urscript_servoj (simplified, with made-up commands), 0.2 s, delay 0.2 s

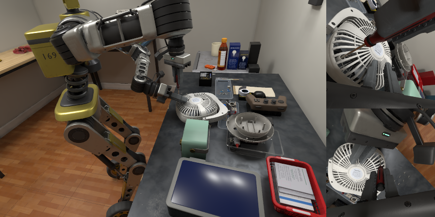R joints 105 32 -112 111 -84 72 -133, 394 -101 913, 1 0 -100, -49 87 -1, 14. L joints 51 -3 -102 96 -17 -82 -44, 398 -163 844, 85 -34 -39, -1 -76 65, 15. Torso joints 394. Base. Camera 179 -799 1271, 16 81 -57, 97 -25 -8
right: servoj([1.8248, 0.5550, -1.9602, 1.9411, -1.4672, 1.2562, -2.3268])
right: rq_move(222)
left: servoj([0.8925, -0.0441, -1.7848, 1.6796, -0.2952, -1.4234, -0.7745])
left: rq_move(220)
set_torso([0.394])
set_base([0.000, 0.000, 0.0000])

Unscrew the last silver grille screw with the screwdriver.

right: servoj([1.8320, 0.5515, -1.9670, 1.9264, -1.4438, 1.2549, -2.0240])
right: rq_move(254)
left: servoj([0.8891, -0.0398, -1.7874, 1.6711, -0.2833, -1.4117, -0.7738])
left: rq_move(219)
set_base([0.000, 0.000, 0.0001])
